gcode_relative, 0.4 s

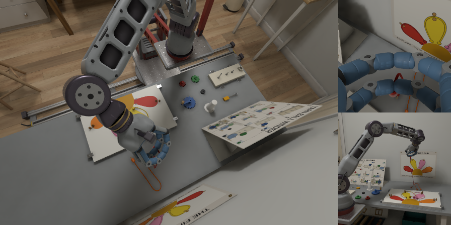R 861 -384 336, 60 40 -69, 56 -83 0, 0, tips 18 -5 131, 18 5 132, -18 6 132, -18 -7 132. Base. Camera 891 -418 790, -27 22 -94, 42 90 9

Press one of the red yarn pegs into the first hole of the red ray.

G91 G1 X-3.6 Y-6.6 Z0.4 A1.8 B-2.2 C0.6 S0.0
